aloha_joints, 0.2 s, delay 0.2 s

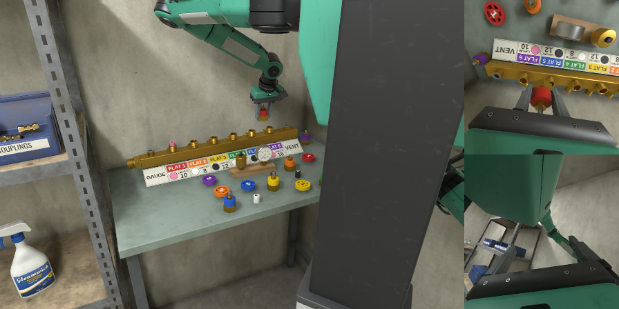R joints -38 1 -19 120 117 -88 49, 158 25 331, -13 79 60, 90 -16 41, 110. L joints 87 70 -121 109 57 -60 102, 508 470 183, 20 22 -96, -75 66 -1, 38. Torso joints 888. Base. Camera -581 -16 609, 77 45 -45, 49 -87 -2
[1.524, 1.225, -2.115, 1.900, 0.992, -1.055, 1.779, 0.34, -0.672, 0.024, -0.331, 2.094, 2.037, -1.536, 0.851, 1.00, 0.888, 0.000, 0.000, 0.000]

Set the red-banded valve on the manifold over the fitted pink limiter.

[1.509, 1.462, -2.106, 1.973, 0.965, -1.064, 1.761, 0.26, -0.671, 0.024, -0.331, 2.093, 2.038, -1.536, 0.852, 1.00, 0.888, 0.000, 0.000, 0.000]
